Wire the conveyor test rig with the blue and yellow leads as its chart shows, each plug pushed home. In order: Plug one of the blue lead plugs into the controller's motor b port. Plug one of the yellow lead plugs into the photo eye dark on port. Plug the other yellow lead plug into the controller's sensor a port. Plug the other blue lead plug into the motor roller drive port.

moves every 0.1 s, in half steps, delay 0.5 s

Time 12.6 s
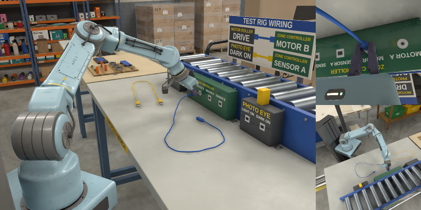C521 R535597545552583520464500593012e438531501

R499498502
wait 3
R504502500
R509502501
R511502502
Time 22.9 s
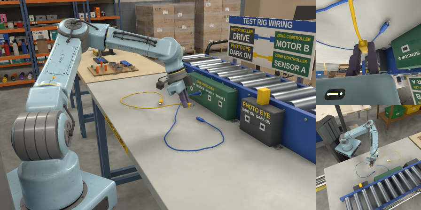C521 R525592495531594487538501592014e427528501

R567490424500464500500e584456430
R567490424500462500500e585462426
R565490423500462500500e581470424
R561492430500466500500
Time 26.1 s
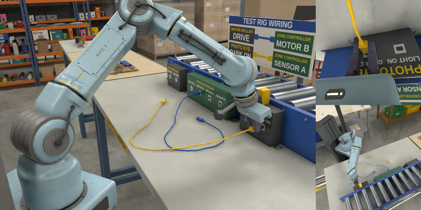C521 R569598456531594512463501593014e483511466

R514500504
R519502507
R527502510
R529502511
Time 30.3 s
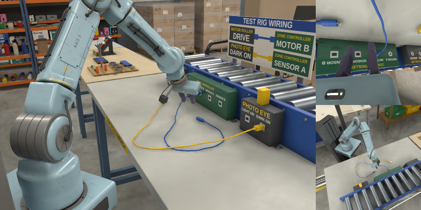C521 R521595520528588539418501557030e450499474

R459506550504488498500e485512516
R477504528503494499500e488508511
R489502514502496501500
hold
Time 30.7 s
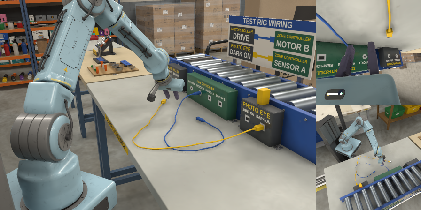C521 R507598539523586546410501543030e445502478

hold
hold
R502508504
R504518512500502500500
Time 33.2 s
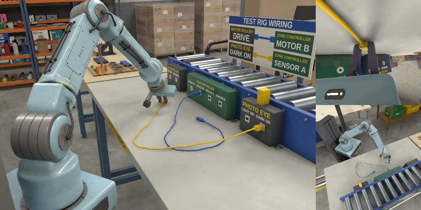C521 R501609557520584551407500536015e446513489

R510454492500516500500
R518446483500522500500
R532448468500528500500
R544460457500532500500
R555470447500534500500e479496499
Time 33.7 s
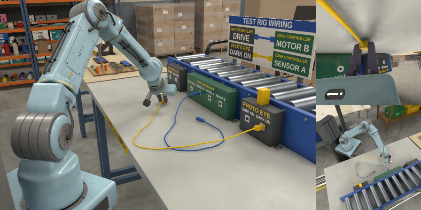C521 R501607557520584550407500537014e445513489

R562478440500536500500
R566482437497538501500
R565480435497538501500
R562480435500536500500
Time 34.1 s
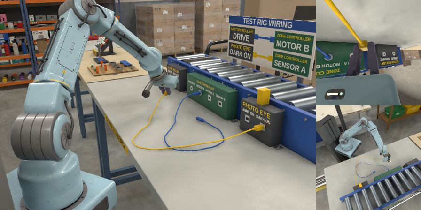C521 R506597552529584546415500553014e438509487

R565482435500536500500
R560484439500536500500
R552484448498532499500e503522518
R536488461498522499500e502518515
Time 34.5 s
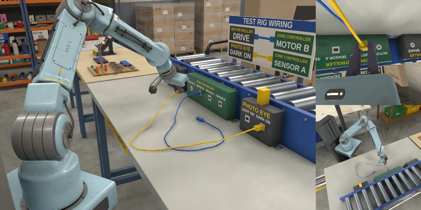C521 R521591536541584535436500577014e435509487

R522494476500514500500e502510508
R512496489
hold
hold
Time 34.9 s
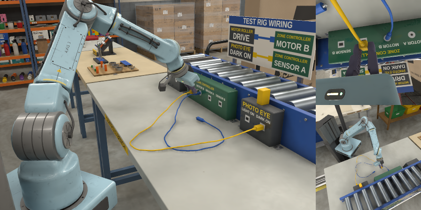C521 R532587524548584525455499589014e437510488

hold
R503518511
R505536522
R510548532498500499500
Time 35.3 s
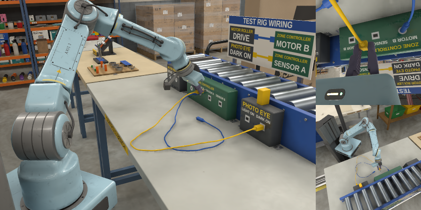C521 R536586520550584520463500593014e437513490

R513548532
R516534527
R516516515500500500500
R510504506
R503502502
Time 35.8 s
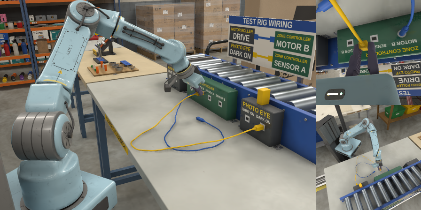C521 R537590522550584520463500593014e439516492

hold
hold
R503498502
R508498503
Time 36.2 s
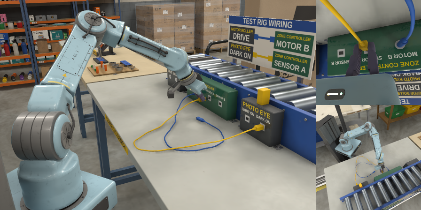C521 R540597528550584519463501593014e442523497

R511500502
R511500505
R512498507
R518500509
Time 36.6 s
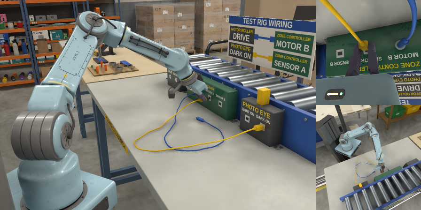C521 R541597528550584519463501593014e443523497

R524500510
R527500510
R529502511
hold
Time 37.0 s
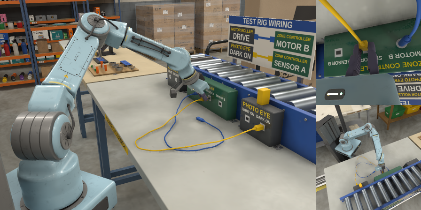C521 R543597529550584519464501593014e444524497

hold
R508500503
R498500499
R497500498
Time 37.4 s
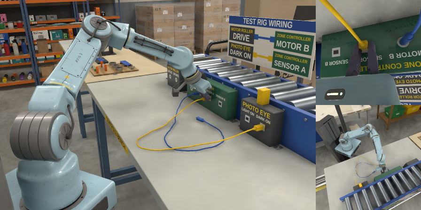C521 R545597529549585518464501593015e447527498

hold
hold
R497500498499500502515
hold
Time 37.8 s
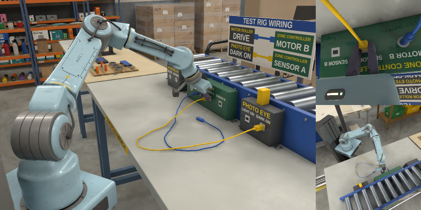C521 R545597529549585519464501593014e446526497

hold
hold
hold
hold
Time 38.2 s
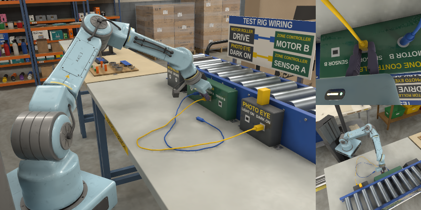C521 R545597529550584519463501593017e446525497

R494490498e490498501
R488478497501496498500e484486495
R479466492501490498500
R477462488500484500500
R480474483500478500500
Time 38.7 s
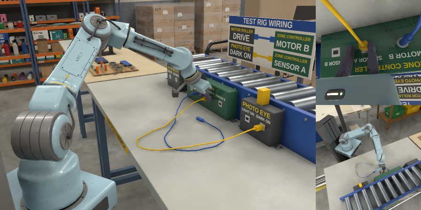C521 R544597529550585519463501593030e446525497

R489490479501472498500
R494500475501466498500
R496506472501462498500
R498510473503462499500
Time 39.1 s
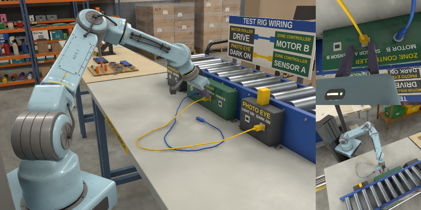C521 R541592528549584522458501591030e443522495

R498510473503462499500
R498508473501462498500e549476448
R496508472501462498500e545484455
R496510472503462499500e546488458
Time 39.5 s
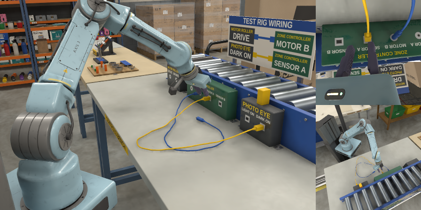C521 R538590522543583535436501577030e451506481

R499510468503462499500
R498510470502462501500
R498510470502462501500
R498510470503462499500
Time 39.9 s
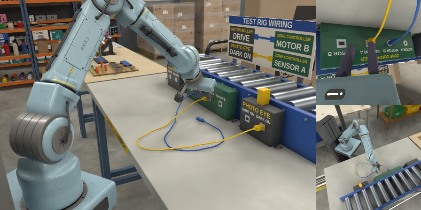C521 R538592517534583545419501559030e460501472

R496510469503462499500
R496510469502462501500
R496510469502462501500
R496510469502462501500
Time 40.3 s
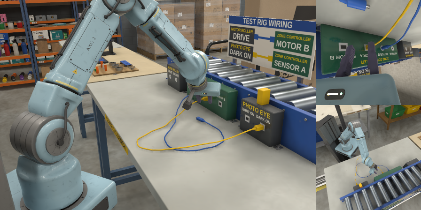C521 R537594511519582554406500533030e469499463

R497510467502462501500
R498510470503464499500
R497508475502470501500
R498506480502478501500
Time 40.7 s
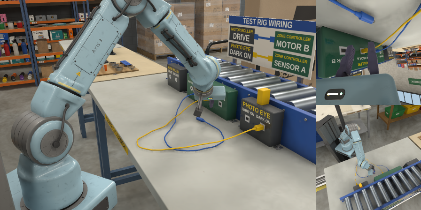C521 R536596504503581559400500505030e477500456

R500504488502486501500
hold
hold
hold
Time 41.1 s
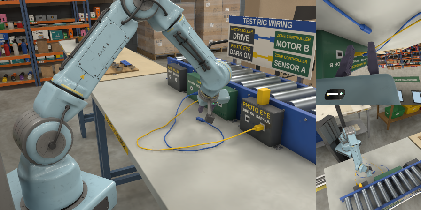C521 R535599497485580558403500475030e486503450

R499500502500506500500
R500500504500514500500
R500500507500524500500e480490513
R501500510500532500500
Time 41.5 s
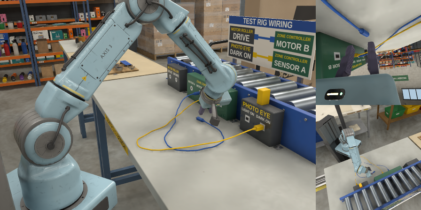C521 R535599495481580558405500469030e488504449

R497500512498536499500
R498500511498538499500
R501500510500538500500
R501500510500538500500
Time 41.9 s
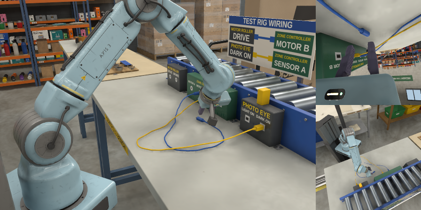C521 R535599496485579559403500476030e487503449

R498500511500536500500
R498500511498538499500
R502500508498538499500
R499500509500536500500
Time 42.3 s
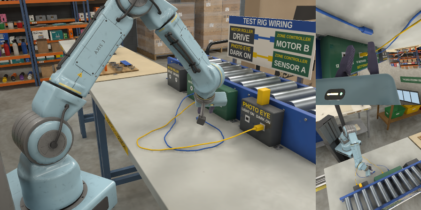C521 R535599499504580560400500507030e480499453

R499500509500536500500
R499500509500536500500
R499500509500538500500
R499500509497538501500
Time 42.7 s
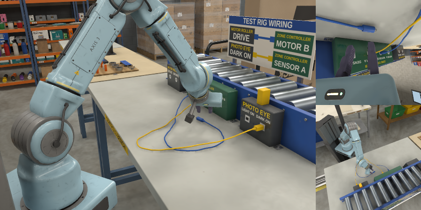C521 R535599500519580557405500532030e475498455

R499500509498536499500
R499500509500536500500
R497500508500538500500
R498500506500538500500
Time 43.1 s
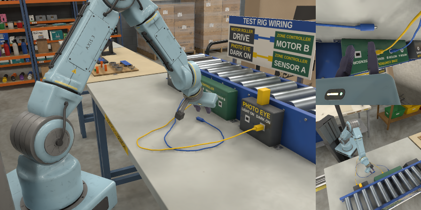C521 R535599502534580550417500556030e469496459

R497500508498536499500
R498500506498536499500
R497500508500538500500
R497500508500538500500
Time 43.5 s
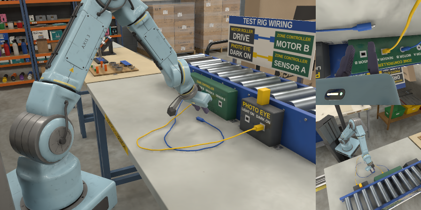C521 R535599504546580538437500577030e462497465

R497500505499536502500
R496500507500536500500
R497500505500538500500
R495502508500538500500
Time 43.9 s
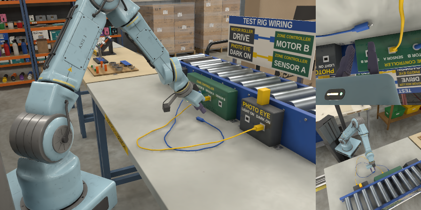C521 R534599506556580521464500593030e456499471

R496500507500538500500
R496500507499536502500e507514511
R496500507499536502500e517514506
R497500505500536500500e524512503
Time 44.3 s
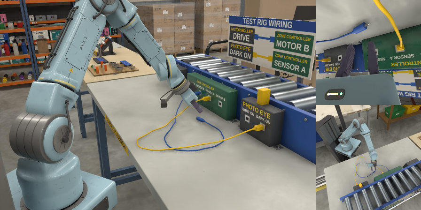C521 R533599507559581505492500600030e455500473

R494500506500538500500e527514503
R494500506500538500500e528516504
R494500506500534500500e525518506
R495500504500530500500e520516506
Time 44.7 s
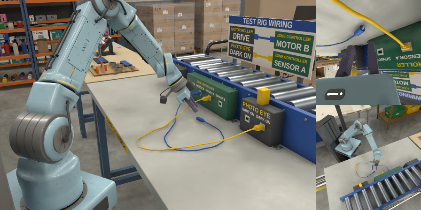C521 R533599508558581490517500599030e456503476

R498502503500522500500
R498500503500514500500e513508501
hold
hold
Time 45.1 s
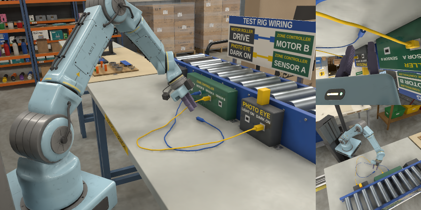C521 R531599510553581474544500590030e461506476

hold
R501502498500494500500
R504500498500486500500e510490485
R505498496500476500500
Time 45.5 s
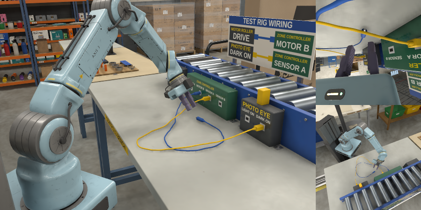C521 R530599510549581467556500583030e465509477

R506500494500466500500e509480470
R505500496500462500500
R507500493500462500500
R506500494500462500500
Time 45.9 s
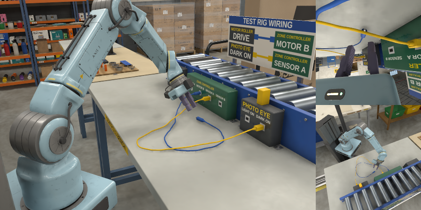C521 R531599510550581468554500584030e465508477

R505500496500462500500
R503500495500462500500
R504500493500462500500
R504500493500462500500
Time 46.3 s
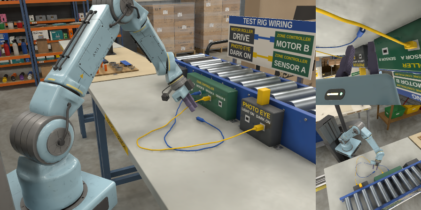C521 R532599509556581482531500595030e467504471

R504500493500464500500
R504498493500464500500
R504500493501462498500
R504500493503462499500
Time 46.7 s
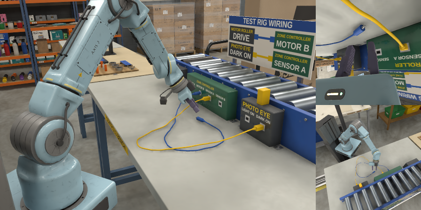C521 R533599508559581500499500600030e468499464

R503500495502462501500
R504498493500462500500e535492456
R502500494500462500500e548496443
R504498493500462500500
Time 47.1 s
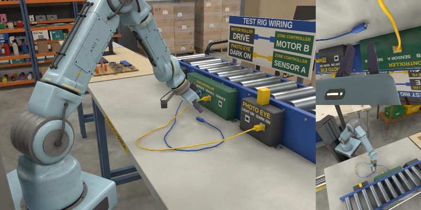C521 R534599506557581515474501597030e469497460

R503498495500462500500
R502498494501460498500
R503500492501462498500
R503500492502462501500
